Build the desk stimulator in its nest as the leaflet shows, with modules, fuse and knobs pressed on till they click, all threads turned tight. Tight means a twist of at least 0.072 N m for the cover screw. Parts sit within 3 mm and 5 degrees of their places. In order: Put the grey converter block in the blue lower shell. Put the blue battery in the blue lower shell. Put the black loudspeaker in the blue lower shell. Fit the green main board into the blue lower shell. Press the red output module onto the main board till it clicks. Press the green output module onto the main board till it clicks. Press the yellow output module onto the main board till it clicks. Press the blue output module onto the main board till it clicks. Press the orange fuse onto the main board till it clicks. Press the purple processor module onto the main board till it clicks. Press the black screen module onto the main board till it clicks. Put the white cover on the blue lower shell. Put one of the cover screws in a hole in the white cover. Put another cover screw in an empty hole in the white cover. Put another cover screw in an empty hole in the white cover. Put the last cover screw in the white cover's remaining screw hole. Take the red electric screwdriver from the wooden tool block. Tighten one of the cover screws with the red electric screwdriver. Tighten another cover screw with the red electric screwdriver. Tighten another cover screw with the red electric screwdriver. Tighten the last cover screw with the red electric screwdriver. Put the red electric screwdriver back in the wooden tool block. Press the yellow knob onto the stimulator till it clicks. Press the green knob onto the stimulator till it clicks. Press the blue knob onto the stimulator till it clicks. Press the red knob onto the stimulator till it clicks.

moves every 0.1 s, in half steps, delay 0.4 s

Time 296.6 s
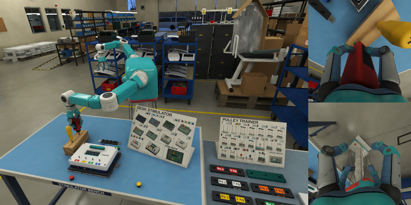C527 R369620685500600500599500515072t500457623i543500623m500543623r457500623e417569739 L367664491499600502482501402035t500524621i525500621m500475622r476500622e436610469

Lt500509500i508500500m500492500r491500500
Lt500507501i507500501
Lm500495501
Li503500501
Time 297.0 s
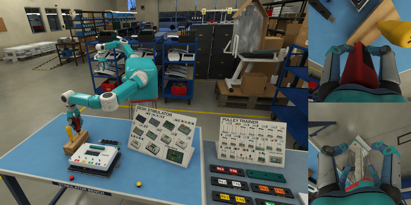C527 R369620685500600500599500515072t500457623i543500623m500543623r457500623e417569739 L367664491499600502482501402041t500527622i527500622m500473622r473500622e436610469

L502490500r499500501
L502464500t500501500
L502436500
L502410502
